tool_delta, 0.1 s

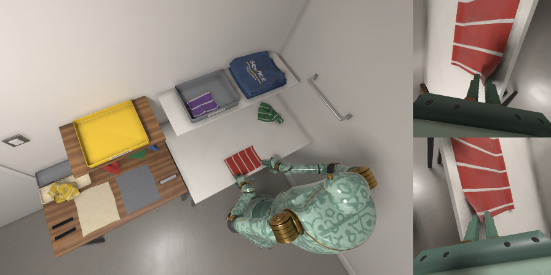R 556 1579 480, -60 68 41, -33 -68 65, 13. L 339 1579 364, -24 72 65, 34 69 -64, 13. Base. Camera 2344, 7 92 39, 100 -7 0

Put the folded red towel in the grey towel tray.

R501502497500500500507 L500499497500500500508 B500500500
